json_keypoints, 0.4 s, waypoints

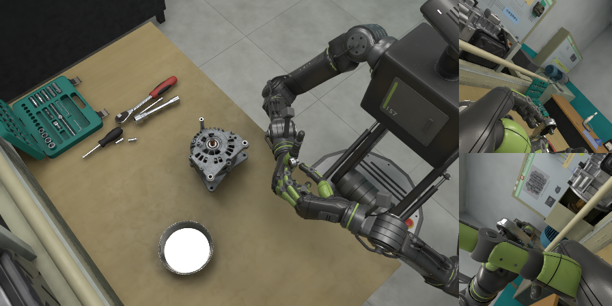R 475 0 1045, 0 99 17, 99 -3 14, 13, tips 123 5 34, 20 27 94, 6 41 64, -9 37 58, -23 37 56. L 480 -49 1108, -31 -94 -15, -95 32 -4, 20, tips 15 -30 124, 24 -65 125, 6 -65 125, -10 -40 66, -22 -39 59. Camera 855 181 1968, -30 -37 -88, -76 65 -1
{"right": {"points": [475.1, -118.0, 1024.5, 458.7, 0.6, 1042.7, 491.7, -0.3, 1047.6], "thumb": [123.0, 5.4, 34.2], "index": [20.0, 27.0, 94.4], "middle": [6.1, 40.6, 63.7], "ring": [-8.8, 37.3, 57.6], "little": [-22.6, 37.3, 56.0]}, "left": {"points": [517.2, 63.3, 1125.8, 461.0, -42.9, 1106.8, 499.3, -55.7, 1108.2], "thumb": [15.4, -29.6, 123.8], "index": [23.6, -65.3, 125.4], "middle": [6.1, -64.7, 125.2], "ring": [-10.3, -39.7, 66.3], "little": [-21.5, -38.8, 59.4]}}

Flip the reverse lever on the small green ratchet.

{"right": {"points": [474.9, -118.5, 1025.0, 458.3, 0.2, 1043.0, 491.7, -0.7, 1047.9], "thumb": [123.0, 4.7, 33.9], "index": [20.0, 26.5, 93.1], "middle": [5.2, 41.8, 62.7], "ring": [-9.2, 38.4, 57.6], "little": [-24.1, 38.3, 53.8]}, "left": {"points": [515.1, 57.9, 1127.5, 460.7, -49.1, 1107.0, 499.7, -61.5, 1109.1], "thumb": [15.6, -29.6, 123.8], "index": [23.5, -65.3, 125.3], "middle": [6.4, -65.5, 125.2], "ring": [-9.9, -39.8, 65.9], "little": [-21.3, -38.7, 59.4]}}
